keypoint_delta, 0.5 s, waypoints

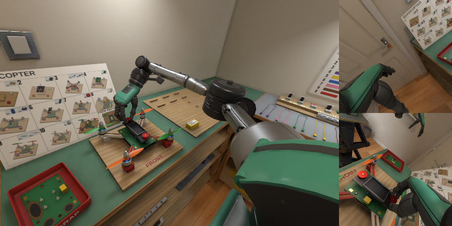R -136 335 475, 0 100 -1, -64 0 -77, 16, tips 15 31 124, 24 62 126, 6 61 125, -10 43 56, -22 42 51. L -463 216 -38, -1 100 1, 71 1 -71, 96, tips 15 12 123, 21 -106 124, 4 -106 125, -13 -107 122, -28 -104 102. Base. Head -46 26. Camera 1302, 5 52 85, 99 -10 0

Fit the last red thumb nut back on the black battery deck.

R500502500498500470501500530t504521493i498485495m500494497r500500500l501500500 L499500501502499499501502498 B500500500 E501500
